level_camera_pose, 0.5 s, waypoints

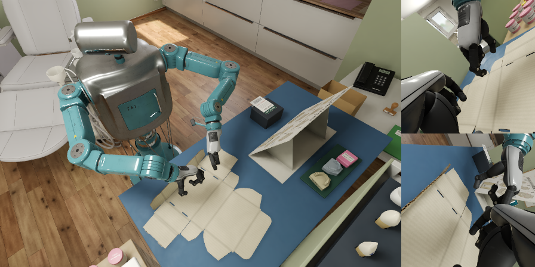R -73 805 389, 21 93 -30, 77 3 63, 38, tips 16 10 114, 15 83 115, 6 43 75. L 13 800 495, 11 95 -29, -1 29 96, 38, tips 15 -11 114, 15 -83 115, 6 -44 74. Base. Camera 898, -5 77 63, 100 6 0
R482701347521593470577503563038t500500500i500500500m500500500 L503700374511595471499529596038t500500500i500500500m500500500 B500500500

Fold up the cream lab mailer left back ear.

L520698370502589455553538576039
